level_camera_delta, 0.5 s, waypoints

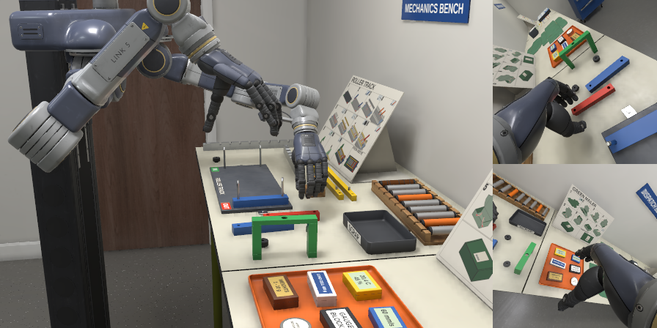R -12 203 943, 0 100 0, 99 0 -12, 96, tips 15 -12 123, 21 106 124, 4 106 125, -13 107 122, -28 104 102. L 129 438 1291, -4 100 0, -10 0 100, 46, tips 15 -16 125, 21 -78 126, 4 -77 125, -12 -77 122, -28 -80 110. Base. Camera 511, 0 28 96, 100 2 0

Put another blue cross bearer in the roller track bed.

R497499499500500500500 L497499500500500500500t500500500m500500500r500500500l500500500 B418454500
